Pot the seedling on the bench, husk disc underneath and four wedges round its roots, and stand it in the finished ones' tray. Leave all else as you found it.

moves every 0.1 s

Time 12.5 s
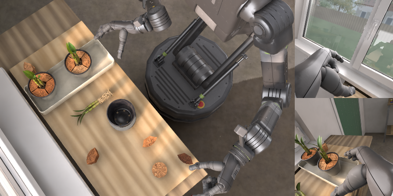C573 R461775382448562441425500566096t515488623i521606624m504606625r487607622l472604602e500794455 L532748258410541488503534594050t515497625i515409625m506457574r490460566l478461560e617782336

L487518496502517490500
L487518496502518490500
L486519496502518490500
L486520498502517490500
L486522500502517490500
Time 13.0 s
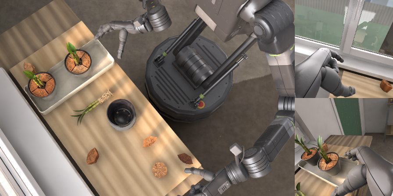C573 R462775382448562441425500566096t515488623i521606624m504606625r487607622l472604602e500794455 L525759257419557517537527589050t515497625i515409625m506457574r490460566l478461560e624768322

L485524501502517490500
L485525503502517490500
L484528505501518490500
L484530507501517491500
L483533509502517491500
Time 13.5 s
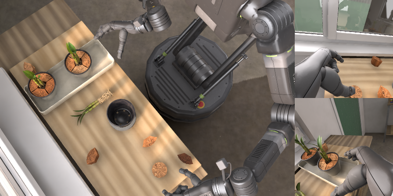C573 R461775382448562441425500567096t515488623i521606624m504606625r487607622l472604602e500794455 L519774260440568541567515573050t515497625i515409625m506457574r490460566l478461560e615764313

L483535512502517490500
L483538514502517490500
L484535514501515492500
L487528512501512494500
L492518508500507496500
